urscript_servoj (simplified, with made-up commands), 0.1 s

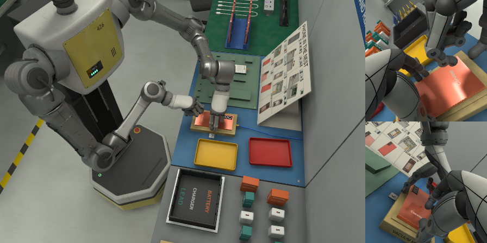R joints 23 8 -80 107 -35 -78 72, 437 152 861, 39 15 -91, 85 32 42, 9, tips 17 33 122, 18 69 123, 7 47 80, -11 43 71. L joints 18 45 -34 119 61 -66 -21, 517 183 838, 1 -2 -100, -35 94 -2, 82, tips 10 0 134, 26 -99 136, 6 -98 135, -11 -43 72. Torso joints 778. Base. Camera 821 -462 1860, -34 45 -82, 84 53 -6
right: servoj([0.3987, 0.1345, -1.4010, 1.8607, -0.6102, -1.3675, 1.2480])
right: rq_move(233)
right: set_thumb([0.017, 0.033, 0.122])
right: set_index([0.018, 0.069, 0.123])
right: set_middle([0.007, 0.047, 0.080])
right: set_ring([-0.011, 0.043, 0.071])
left: servoj([0.3168, 0.7837, -0.5880, 2.0740, 1.0730, -1.1491, -0.3734])
left: rq_move(53)
left: set_thumb([0.010, 0.000, 0.134])
left: set_index([0.026, -0.099, 0.136])
left: set_middle([0.006, -0.098, 0.135])
left: set_ring([-0.011, -0.043, 0.072])
set_torso([0.778])
set_base([0.000, 0.000, 0.0000])

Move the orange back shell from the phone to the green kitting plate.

right: rq_move(232)
right: set_thumb([0.017, 0.033, 0.123])
right: set_middle([0.007, 0.048, 0.080])
left: servoj([0.3161, 0.7842, -0.5879, 2.0732, 1.0737, -1.1490, -0.3745])
left: rq_move(66)
left: set_thumb([0.010, -0.004, 0.134])
left: set_index([0.026, -0.095, 0.136])
left: set_middle([0.006, -0.094, 0.135])
set_base([0.000, 0.000, 0.0003])
